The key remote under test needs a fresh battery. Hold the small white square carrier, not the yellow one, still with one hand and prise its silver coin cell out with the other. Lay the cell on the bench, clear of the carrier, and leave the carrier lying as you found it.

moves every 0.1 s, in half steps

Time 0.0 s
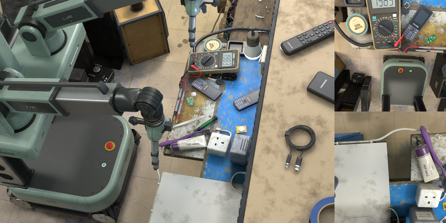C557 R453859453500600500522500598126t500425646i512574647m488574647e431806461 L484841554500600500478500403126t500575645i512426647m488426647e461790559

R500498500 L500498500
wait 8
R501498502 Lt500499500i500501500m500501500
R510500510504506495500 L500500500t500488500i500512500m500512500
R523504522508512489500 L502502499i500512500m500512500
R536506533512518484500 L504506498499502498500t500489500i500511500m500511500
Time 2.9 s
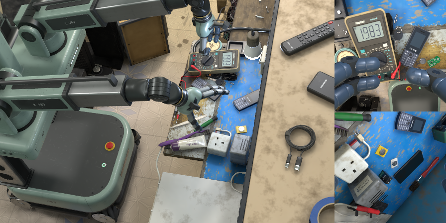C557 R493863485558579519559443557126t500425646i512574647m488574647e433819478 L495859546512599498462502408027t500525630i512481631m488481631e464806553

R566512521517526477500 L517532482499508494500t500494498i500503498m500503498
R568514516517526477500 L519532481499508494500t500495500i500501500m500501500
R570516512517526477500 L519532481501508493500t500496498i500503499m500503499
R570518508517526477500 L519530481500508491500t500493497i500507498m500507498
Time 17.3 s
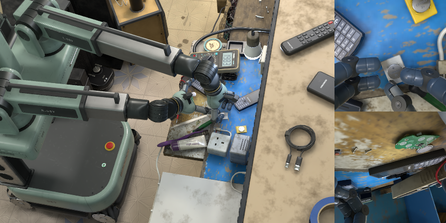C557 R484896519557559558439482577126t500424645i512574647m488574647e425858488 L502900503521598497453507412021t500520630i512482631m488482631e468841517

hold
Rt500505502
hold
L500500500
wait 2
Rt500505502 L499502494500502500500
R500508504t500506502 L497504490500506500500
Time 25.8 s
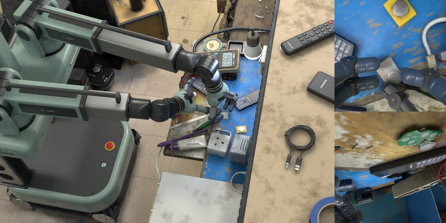C557 R485896520557559558440482578126t500427646i512574647m488574647e426858488 L503898501519597488437502423022t500520629i512481631m488481631e469840519

R511510499t500501500 L499510498493524504500
R509512500 L499508498494522506500
L499506498496516505500
Rt500499500
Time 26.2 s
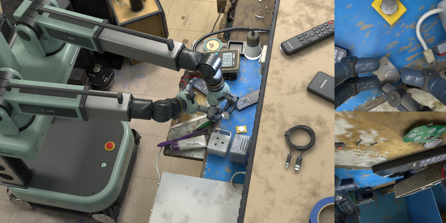C557 R487896519557559558440482578126t500428646i512574647m488574647e428858488 L502899500514597482427498432022t500520629i512481631m488481631e471841522

L500502500498504501500
hold
hold
hold
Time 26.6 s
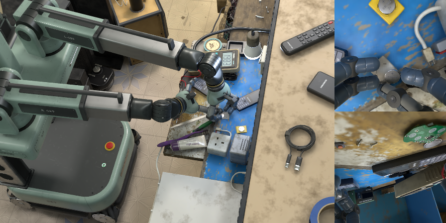C557 R487896519557559558440482578126t500428647i512574647m488574647e428858488 L502899500514597481426497433022t500520629i512481631m488481631e471841522

R501508502
R501502502
R501496502t500498499
R501490502
R498486501
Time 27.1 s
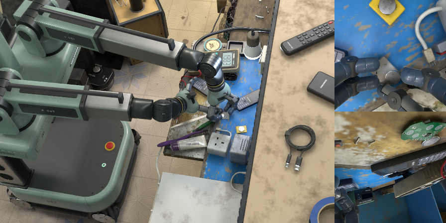C557 R487895520555559559440479577126t500426646i512574647m488574647e428858487 L502899500514597481426497433022t500520629i512481631m488481631e471841522

R498480501
R494478501t500499500 L498498501500494500500
R488478499 L498498501501488502500
R478482498 L498498501501480502500
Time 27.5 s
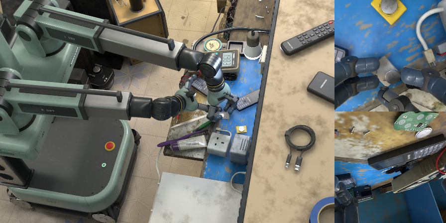C557 R486892520555559559440478577126t500425646i512574647m488574647e428855487 L502899500514597482429497430022t500520629i512481631m488481631e471841522

R472486495 L498498501501472502500
R467488493 L496498502499466503500
R464490492 L496498502499460503500
R464492492 L497498504499458503500
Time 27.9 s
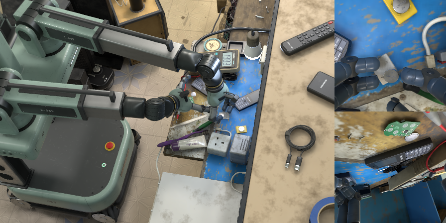C557 R480890518555559559440478577126t500425646i512574647m488574647e423854486 L502899501516598485444496417022t500520629i512481631m488481631e470841521

R469492494 L497498504499458503500
R475494495 L496498502499458503500
R482494496 L496500502500458504500
R489496497 L496500502502456504500
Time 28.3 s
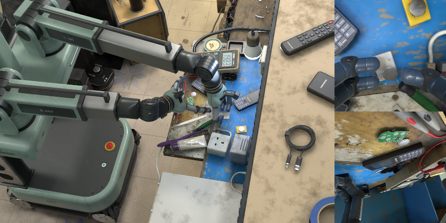C557 R476890517555559560440478577126t500425646i512574647m488574647e418853486 L501899501517598489466495406022t500520629i512481631m488481631e469841520

L496500502502456504500
R497498499 L496502502501456502500
L496502502499458503500
L497502504499462503500
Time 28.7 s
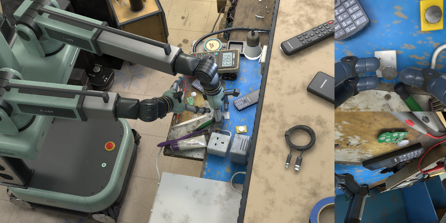C557 R476889517555559560440478577126t500425646i512574647m488574647e418853486 L501900501518598493491495401022t500520629i512481631m488481631e468841517

L499500503499468503500
hold
L500498500501490502500
hold
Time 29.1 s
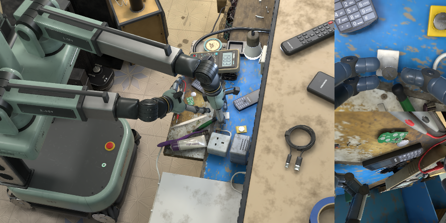C557 R476889517555559560440478577126t500425646i512574647m488574647e418853485 L501900502517598495502495400022t500520629i512481631m488481631e468841517

hold
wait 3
L500504500499498498500
L500508500499496498500
L500510500
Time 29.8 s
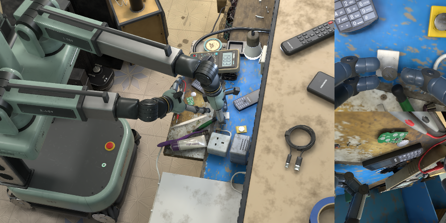C557 R476889517555559560440478577126t500425646i512574647m488574647e418853485 L501901502517598496503495400022t500520629i512481631m488481631e468842516

L500510500500496500500
L500508500
L500506500
hold
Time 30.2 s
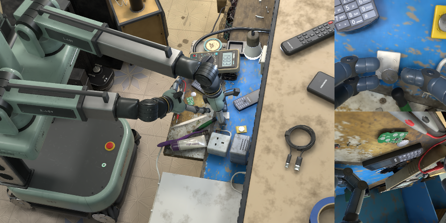C557 R476889517555559560440478577126t500425646i512574647m488574647e418853485 L501902502517598496505495400022t500520629i512481631m488481630e468843516

hold
hold
Lt500497500i500503500m500502501
Lt500494500i500505500m500504501
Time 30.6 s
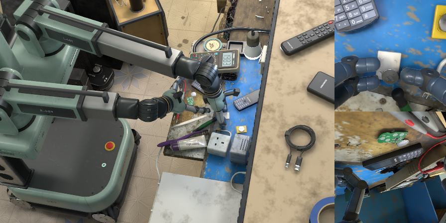C557 R476889517555559560440478577126t500425646i512574647m488574647e418853486 L501902502517598496505495400020t500519629i512482631m488482630e468843516

Li500505500m500504501
Lt500496500i500505500m500505500
Lt500502500i500505500m500505500
Li500505500m500505500
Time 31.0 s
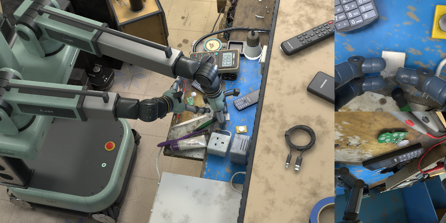C557 R476889517555559560440478577126t500425646i512574647m488574647e418853485 L501902502517598496505495400011t500516629i512488631m488488630e468843516

Li500505500m500505501
Lt500502500i500505499m500505500
Li500505499m500505500
Li500504500m500502500
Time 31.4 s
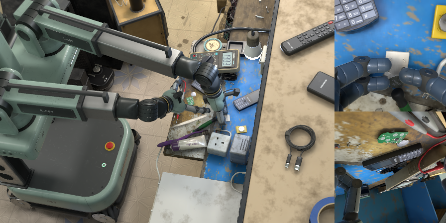C557 R476889517555559560440478577126t500425646i512574647m488574647e418853485 L501902502517598496505495400008t500519630i512494630m488493630e468843516

Lt500496499i500501499m500501499
Lt500494498i500501499m500501499
Li500500499
Lt500495498i500501499m500503499
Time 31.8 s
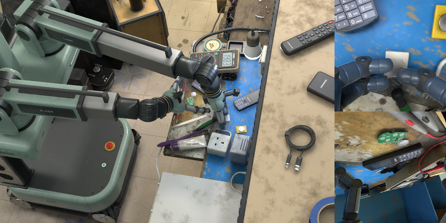C557 R476889517555559560440478577126t500425646i512574647m488574647e418853485 L501902502517598496505495400005t500516629i512495629m488492630e468843516

hold
Li500501500
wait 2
Lm500503499
L498498501t500499499i500495500m500499499
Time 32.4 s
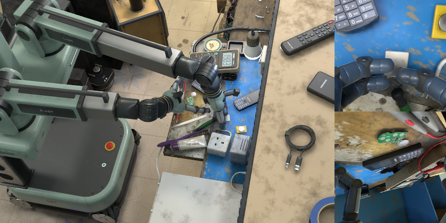C557 R476889517555559560440478577126t500425646i512574647m488574647e418853485 L501902502517598496505495400004t500515629i512496629m488492631e468843516

L498496501t500503500i500489501m500493500
L500492500t500505501i500486501m500490500
L500490500i500489501m500491500
L500488500t500503500m500494500
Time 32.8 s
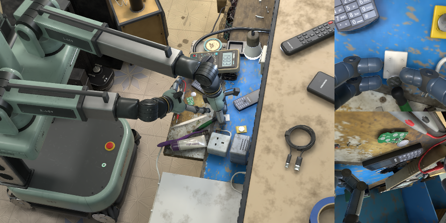C557 R476889517555559560440478577126t500425646i512574647m488574647e418853485 L501902502517598496505495400020t500519630i512483630m488483630e468843516

L496490497504498495500
L494492494508494494500
L491494491510490490500
L491496491510488490500
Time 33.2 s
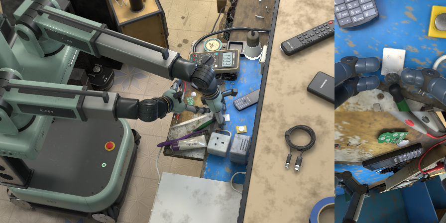C557 R476889517555559560440478577126t500425646i512574647m488574647e418853485 L500900501521598501508499400022t500520629i512481630m488481630e466842514

L491496491510490490500
L492498493510492493500
hold
L497498499
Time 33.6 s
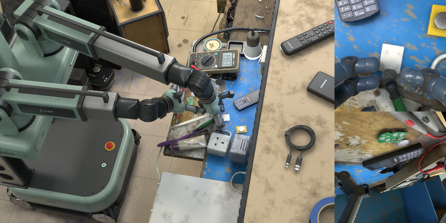C557 R476889517555559560440478577126t500425646i512574647m488574647e418853486 L499900500525597506512503401022t500520629i512481630m488481630e463842509

hold
hold
hold
L498500501502488499500
L496504502502478499500
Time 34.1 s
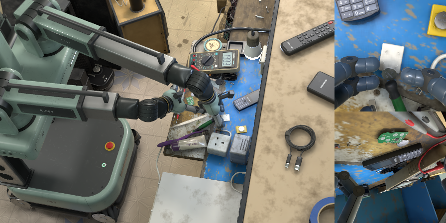C557 R476889517555559560440478577126t500425646i512574647m488574647e418853485 L499900500525597507514504401022t500520629i512481630m488481630e462842509

L496508502502478499500
L498508501
L498508501
L500508500
